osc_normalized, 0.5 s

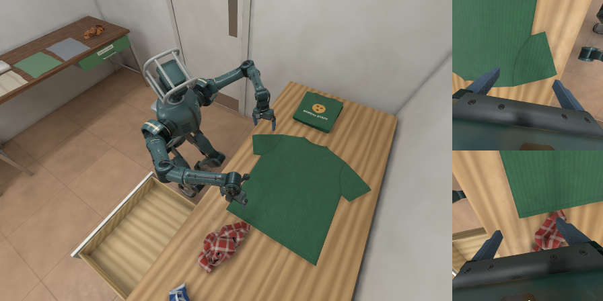R 587 -273 941, 0 0 -100, 100 0 0, 110. L 504 209 973, 23 -5 -97, -97 5 -24, 110. Base. Camera 790 -587 1902, -34 46 -82, 84 55 -4

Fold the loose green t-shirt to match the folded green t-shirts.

[0.000, 0.000, 0.000, 0.000, 0.000, 0.000, -1.00, -0.225, 0.077, -0.140, 0.041, 0.308, 0.068, -1.00, 0.000, 0.000, 0.000]
